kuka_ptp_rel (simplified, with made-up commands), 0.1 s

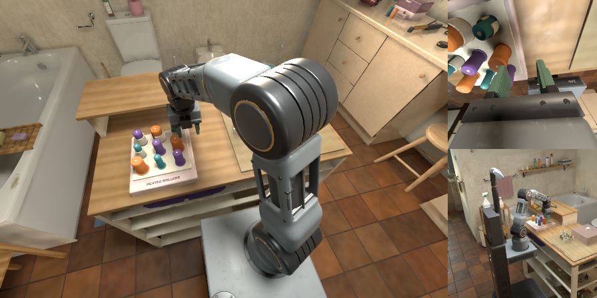R joints -26 15 105 0 61 23, 443 185 139, 0 0 -100, 4 -100 0, 49. Torso joints 443. Base. Camera 10 152 620, 56 -12 -82, -20 -98 0

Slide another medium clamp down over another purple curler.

PTP_REL {A1 3.16, A2 -0.98, A3 2.13, A4 -0.01, A5 -1.15, A6 -3.15}
